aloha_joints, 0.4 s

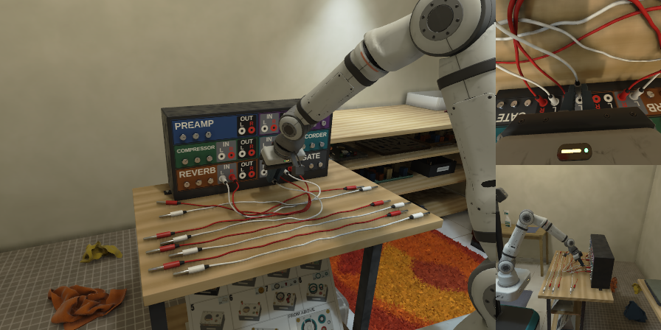R joints -20 18 110 -23 20 34, 651 170 60, 53 5 -85, -9 100 0, 12. Torso joints 300. Base. Camera -156 487 422, 90 -27 -35, -29 -96 -1
[-0.341, 0.318, 1.921, -0.403, 0.356, 0.591, 0.11, 0.300, 0.000, 0.000, 0.000]

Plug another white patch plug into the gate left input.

[-0.341, 0.340, 1.892, -0.434, 0.359, 0.621, 0.00, 0.300, 0.000, 0.000, 0.000]
